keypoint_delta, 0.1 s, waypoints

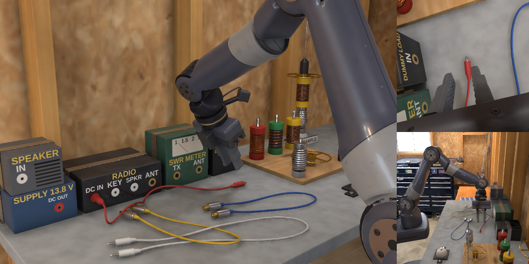R 78 330 965, 36 88 31, 64 1 -77, 27. Camera 1256, 0 26 97, 100 0 0

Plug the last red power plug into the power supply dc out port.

R507506509508498498504498495
